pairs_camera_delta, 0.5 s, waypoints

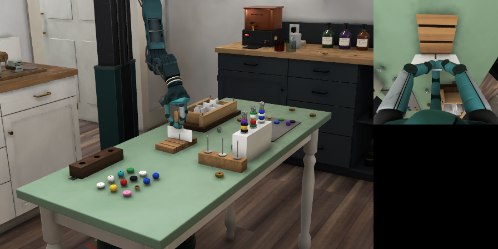R -31 1 1854, 6 93 35, -41 -30 86, 1, tips 0 -7 152, 6 4 152, -11 6 152. Base. Camera 644, -2 -95 -30

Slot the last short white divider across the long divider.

position x=+9 y=-34 z=+21 rotation rx=-0.5 ry=-36.0 rz=-11.3 grip=-1 thumb thumb_x=+0 thumb_y=+8 thumb_z=-4 index index_x=-10 index_y=-7 index_z=-7 middle middle_x=+12 middle_y=-7 middle_z=-7 | base forward=+0 left=+0 turn_left=+0.0
